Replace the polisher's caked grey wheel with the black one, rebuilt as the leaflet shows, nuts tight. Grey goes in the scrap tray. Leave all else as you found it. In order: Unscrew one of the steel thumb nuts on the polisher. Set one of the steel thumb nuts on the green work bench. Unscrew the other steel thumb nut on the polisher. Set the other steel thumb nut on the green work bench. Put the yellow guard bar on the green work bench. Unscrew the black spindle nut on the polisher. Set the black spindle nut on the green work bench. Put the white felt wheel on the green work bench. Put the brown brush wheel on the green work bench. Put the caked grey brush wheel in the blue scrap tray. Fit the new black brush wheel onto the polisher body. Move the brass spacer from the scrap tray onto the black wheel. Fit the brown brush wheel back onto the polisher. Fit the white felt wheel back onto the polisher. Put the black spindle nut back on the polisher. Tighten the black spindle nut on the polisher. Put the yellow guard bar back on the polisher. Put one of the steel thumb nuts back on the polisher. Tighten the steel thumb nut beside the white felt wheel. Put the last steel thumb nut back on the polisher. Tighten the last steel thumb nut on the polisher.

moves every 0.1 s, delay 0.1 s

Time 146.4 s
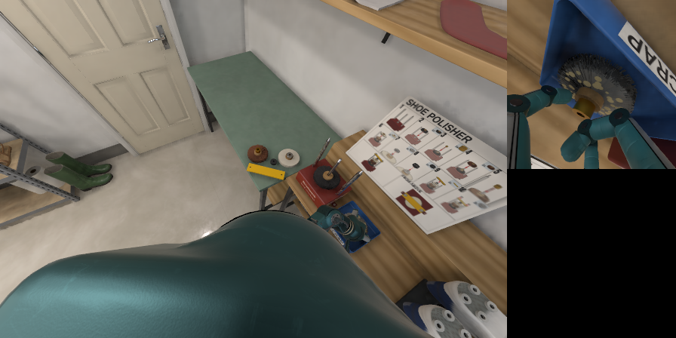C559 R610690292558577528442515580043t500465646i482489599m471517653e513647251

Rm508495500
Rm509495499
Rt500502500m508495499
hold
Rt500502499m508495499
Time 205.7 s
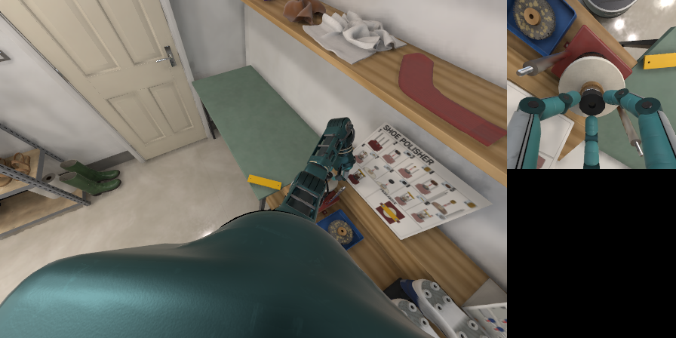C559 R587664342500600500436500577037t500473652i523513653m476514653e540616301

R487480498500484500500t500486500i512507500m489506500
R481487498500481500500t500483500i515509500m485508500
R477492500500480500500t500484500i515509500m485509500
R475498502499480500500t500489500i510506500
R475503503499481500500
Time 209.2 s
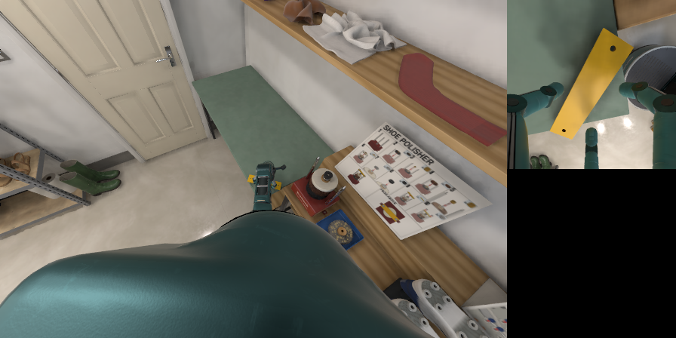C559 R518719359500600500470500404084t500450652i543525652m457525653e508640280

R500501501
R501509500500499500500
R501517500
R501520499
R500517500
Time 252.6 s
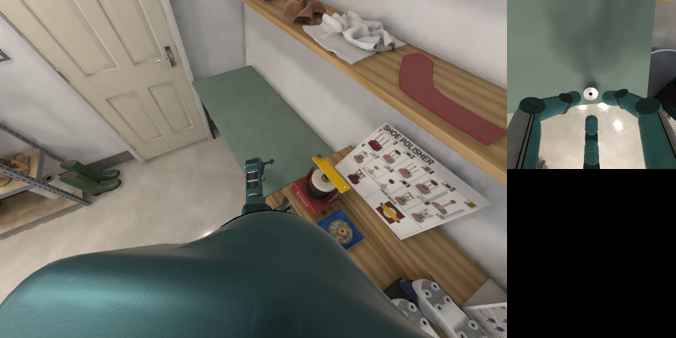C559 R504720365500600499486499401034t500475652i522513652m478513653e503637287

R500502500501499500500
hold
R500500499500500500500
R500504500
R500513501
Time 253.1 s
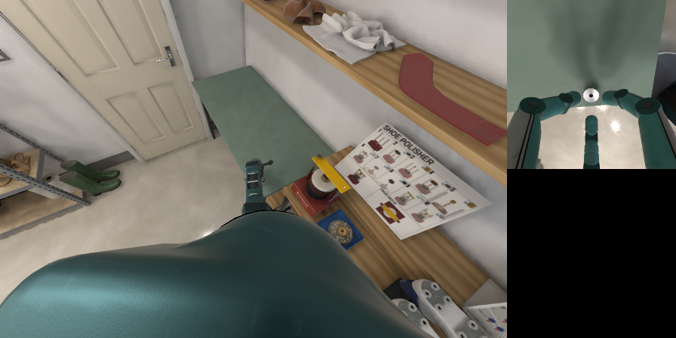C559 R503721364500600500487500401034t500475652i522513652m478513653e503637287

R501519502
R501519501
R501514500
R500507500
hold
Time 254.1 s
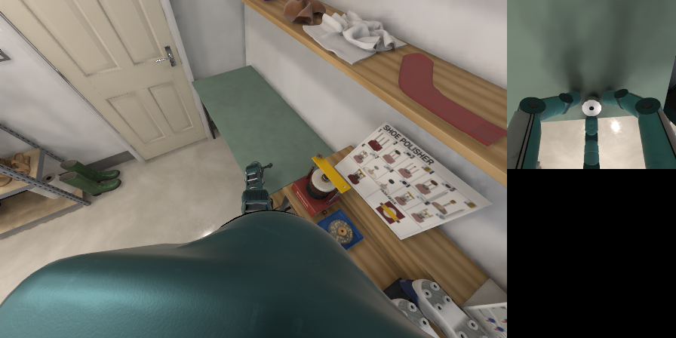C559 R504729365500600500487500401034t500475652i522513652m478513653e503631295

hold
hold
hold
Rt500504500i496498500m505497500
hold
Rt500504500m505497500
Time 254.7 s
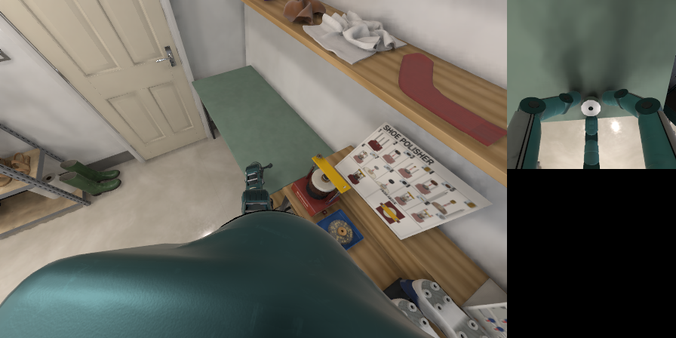C559 R504730365500600500487500401031t500477652i521512652m480512653e503632295

Rt500504500i496498500m505497500
Rt500504500i496498500m505497499
Rt500499500i496498500m501500499
R501501500t500503498i497498498m505497497
Rt500509496i491495495m512493494
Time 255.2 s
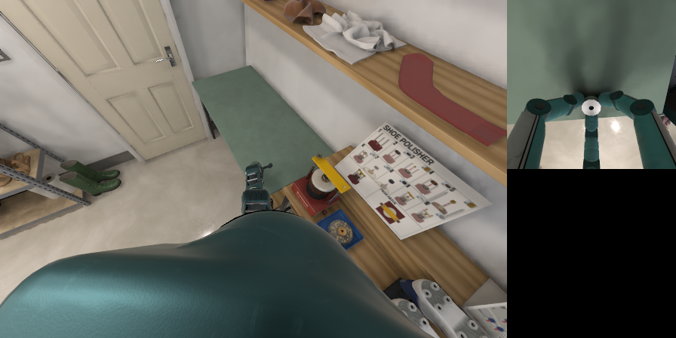C559 R504729365500600500487500401024t500479653i517510653m483510653e503632295

Rt500513494i486492492m517490491
Rt500512495
R501495500500501500500m515491492
R503484499500504500500
R505474498500506500500
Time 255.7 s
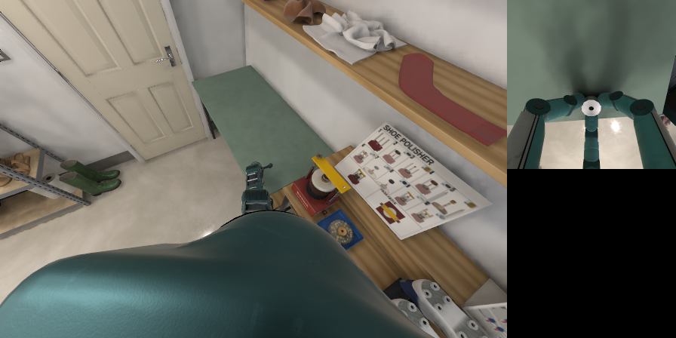C559 R504729365500600500487500401021t500481652i516509652m484509652e503632294

R510464495500510500500t500512495i486491492m516491492
R517456493500515500500t500513494i484490491m517490490
R524453490500517500500
R528453488500516500500
R529455486499515500500
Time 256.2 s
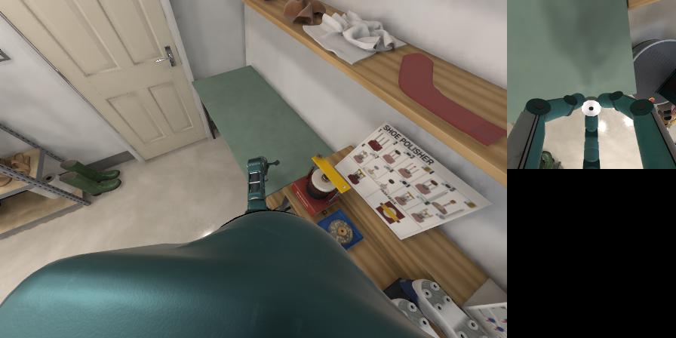C559 R512708361499600501464500407021t500481652i516509652m485509652e506641278

R530456485499515500500
R532458483499515500500
R533459482499514499500
R534460482499513499500
R536461482499512499500
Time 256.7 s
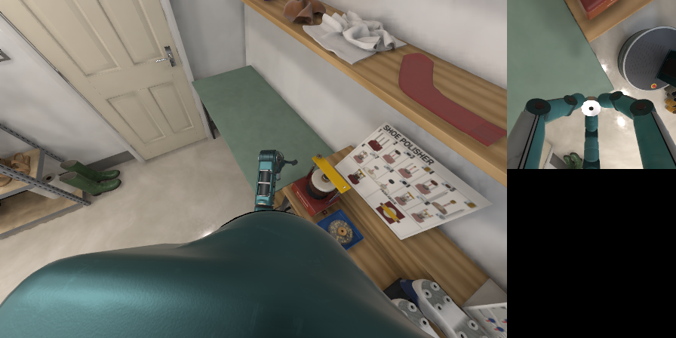C559 R528686352500600501442500419021t500481652i516509652m485509652e509643274

R537463481499512500500
R538464481499511500500
R539464481499510500500
R540465481499510500500
R541467481499510499500
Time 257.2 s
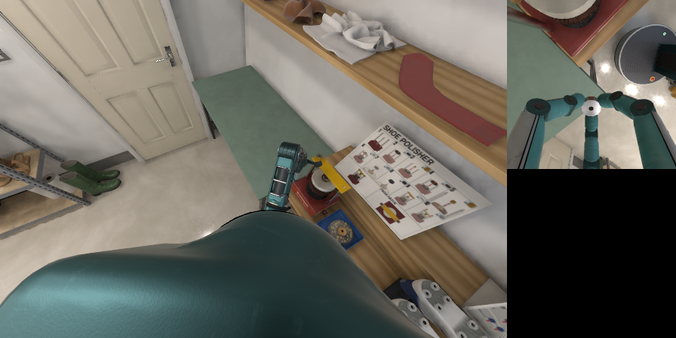C559 R547667342499600500427500432021t500481652i516509652m485509652e517641276

R542468482499509499500
R543469482500507499500
R544471483500507500500
R545473483499506500500
R547475483499506500500
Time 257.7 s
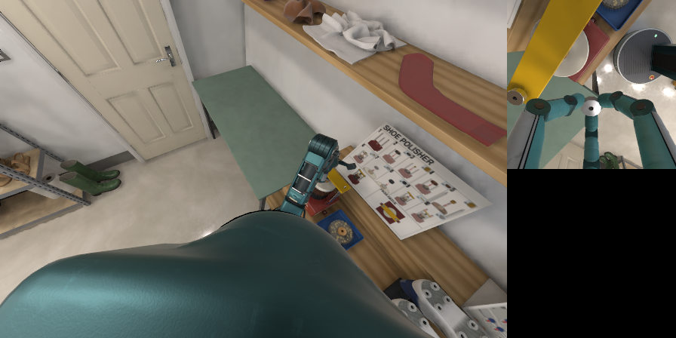C559 R569651333500600500417500443021t500481652i516509652m485509652e530636281

R548481484500505500500
R550489484500505499500
R545505487500504499500
R536522490500503499500
R521530494
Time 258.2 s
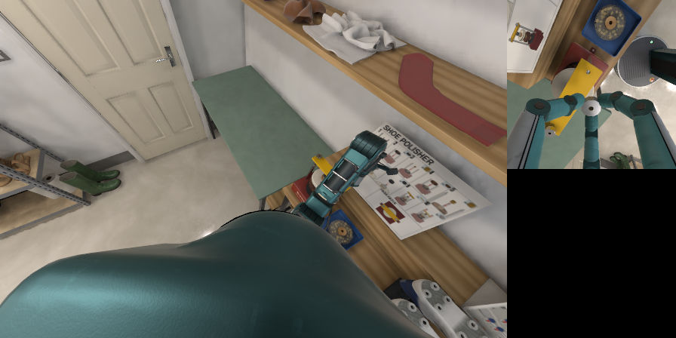C559 R591645325500600500413500450021t500481652i516509652m485509652e541631281

R509528497500501499500i484490491m517489491
R501518500i484490491m517489491
Ri484490491m517489491
Ri484490491m517489490
Ri484490491m517489490
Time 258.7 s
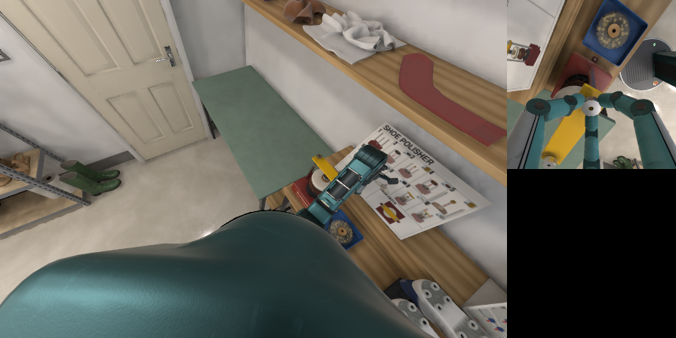C559 R597656324500600500412500452021t500481652i516509652m485509652e541633277

Ri484490491m517489490
R499502500i484490491m517489490
R498504500i484490491m517489490
R498506500i484490491m517489490
R499506500500501500500i484490491m517489490
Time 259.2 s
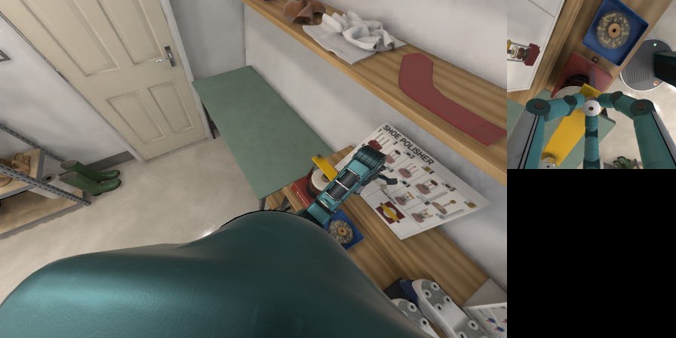C559 R597657324500600500412500452021t500481652i516509652m485509652e539634277

R500505499500514501500i485490491m517489490
R500503500500531501500i485490491m517489490
R500501500500541500500i485490491m517489490
R500501500500544499500i485490491m517489490
R500500500499544500500i485490491m517489490
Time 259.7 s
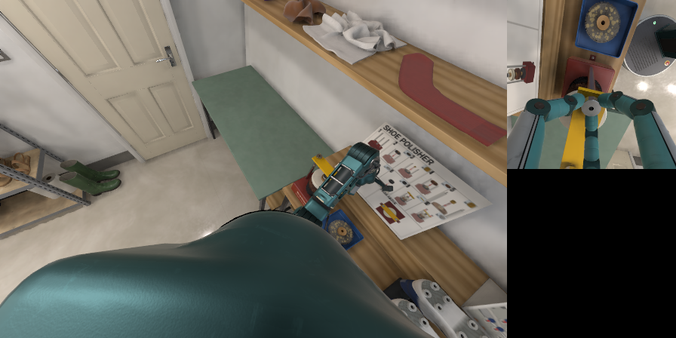C559 R597659324500600501400500494021t500481652i516509651m485509652e539632281

R500500500499544500500i485490491m517488490
R500501500499544500500t500514494i485490492m517488490
R500500500499542500500i485490491m517488490
R500498499500529500500i485490491m516488490
R500496499500513500500i485490491m517488490
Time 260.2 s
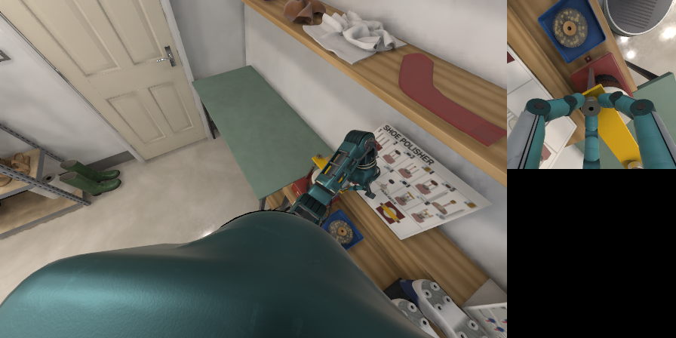C559 R597659324500600500424500565020t500481652i516509651m485509652e543625289

Ri485490492m517488490
Ri485490492m517488490
Ri485490491m517488490
Ri484490491m517488490
Rt500511494i487491492m514490491
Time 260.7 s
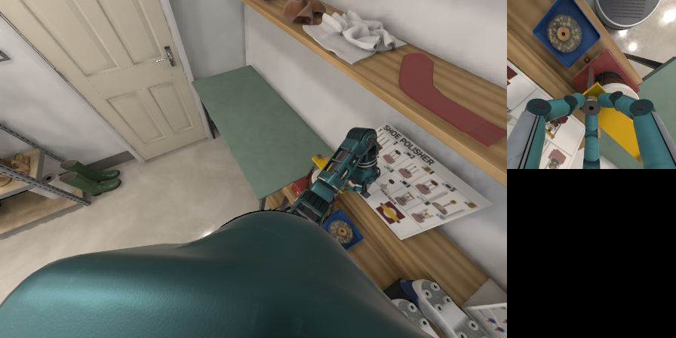C560 R596658323500600500427500569021t500481652i516509652m484509653e543624289

R500498500t500505498i494496497m506496497
R501499500t500499500i501500500m499500500
R501498500t500499500
R501497500t500498500i501501500m499501500
R500493500500494500500t500498500i501501500m498501500
R500489500500486500500
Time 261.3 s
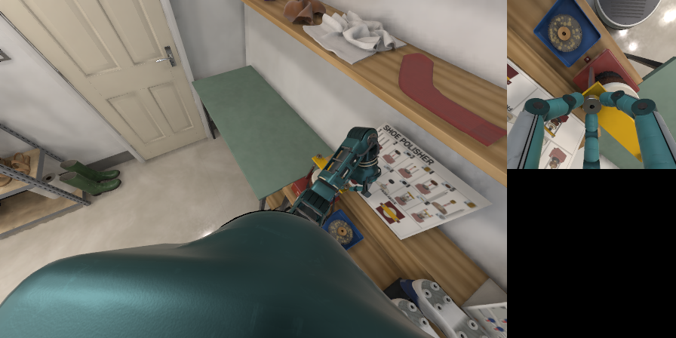C559 R597657324500600500425500567026t500478652i519511653m482510653e544624289

R500490499500488500500i500500499
R500496499500494500500m498501500
Ri501500500
hold
Rt500499500
hold
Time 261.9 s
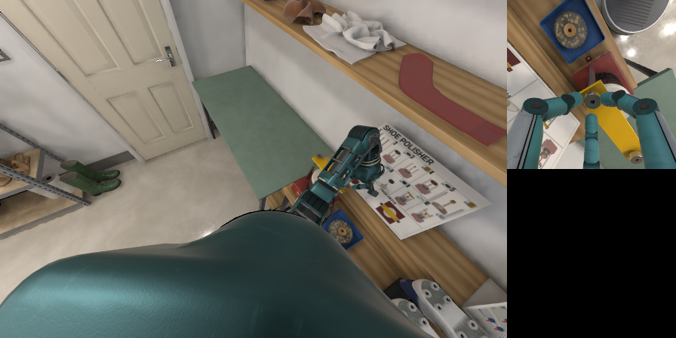C559 R597654324500600500418500557029t500477652i519511652m480512653e543625289

R500500500500498500500t500504500i497498500m505497499
R503499500500493500500i496498500
R506499499500489500500t500505500m505497499
R507500499500487500500t500505500i496498500m504498500
R507500499500487500500t500505500i496498500m504498500
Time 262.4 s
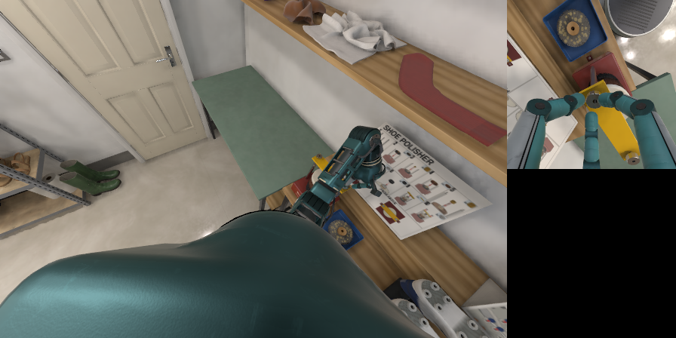C559 R598654324500600500414500550021t500481652i517510652m484509652e544625288

R507500499500487500500t500505500i496498500m504498500
R507500499500486500500t500505500i496498500m504498500
R507500499500486500500t500505500i496498500m504498500
R507500499500487500500t500505500i496498500m504498500
R507500499501487500500t500505500i496498500m504498500
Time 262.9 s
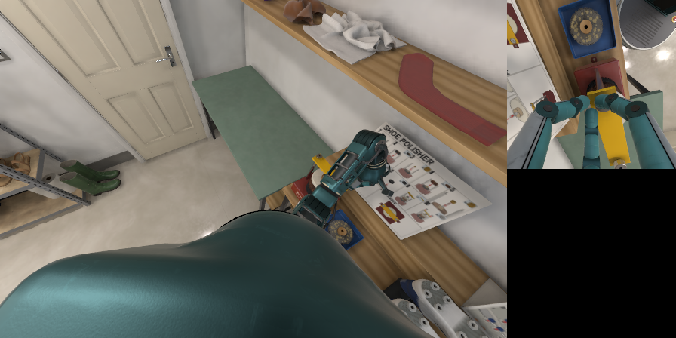C559 R602654323500600500404500528007t500489652i511507652m490506652e544626286

R505502499501489500500t500505500i496497500m504498500
R501507500500493500500i496497500m505497500
R497510500t500502499i498499499m502499499
R494507501t500506497i494497496m506496496
R493503499
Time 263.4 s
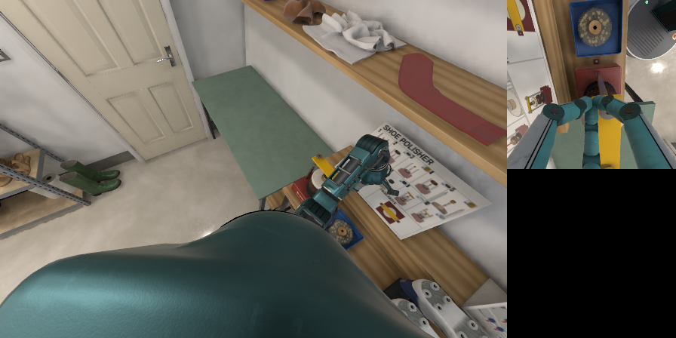C559 R603657323499600500401499512000t500493653i508505653m493504654e543628283

R493501493i494497497m506496497
R491501489
R486501488
R480502490
R475502494
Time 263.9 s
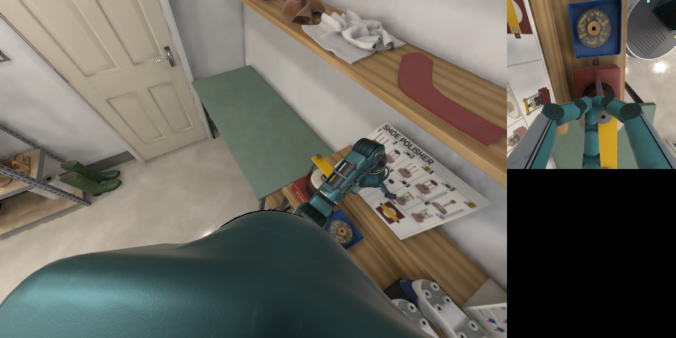C560 R600657319501600500401501513000t500493653i508504653m495503652e539631280

R473503503t500506497m503498498
R477504512t500506497m502499498
R486504518t500505497
R495503518i495497497
R501502519t500506496i491495495m508495495
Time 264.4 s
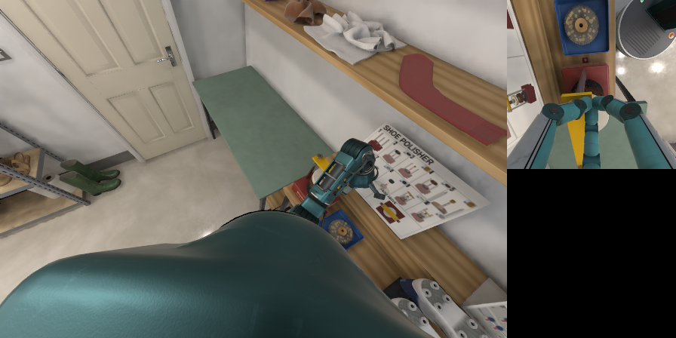C559 R592657321500600499401500513000t500494652i507504653m493504653e538633282

R508501519t500509495i487492492m513492492
R513501517t500509495i486492491m514492491
R517502514t500508495
R520502507t500503497i492496495m507496495
R520501500t500501499i497498498m502499498
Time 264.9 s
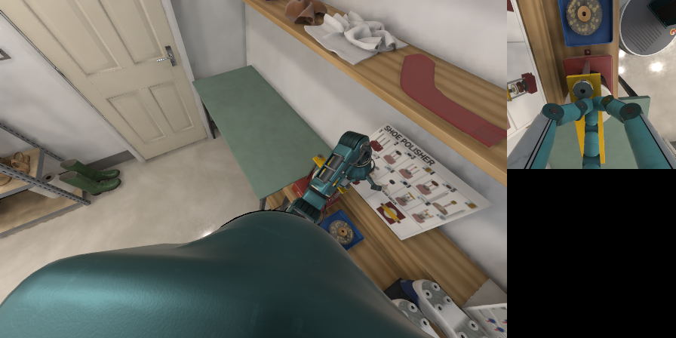C560 R594658328500600500401500512000t500495652i507504652m493504652e540629285

R517499495
R515500489t500502499
R514501483i499499499
R511502479
R504503477t500502498
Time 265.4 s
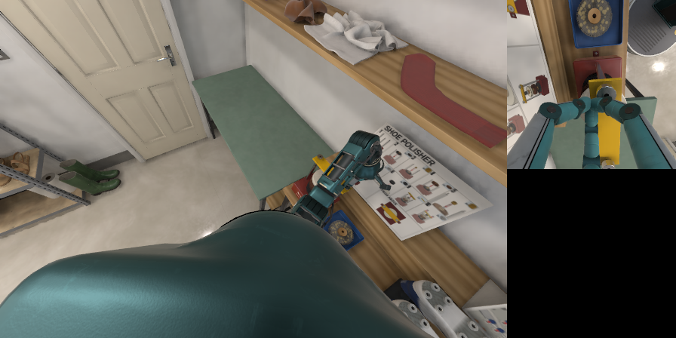C560 R602657327500600501401500513000t500492652i505503650m492505652e544627284

R496503479i501501500
R490502485
R485501490m503498499
R481501494
R478502498
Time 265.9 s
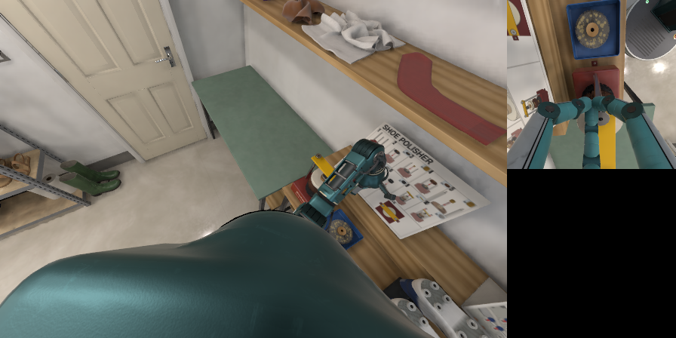C559 R600658320500600500401500513000t500491651i508505652m495503650e540631281

R478503504
R481503510m498501501
R488503516t500502499
R494502517t500504498i495497498m502499499
R499501520t500507497i490494495m509495495
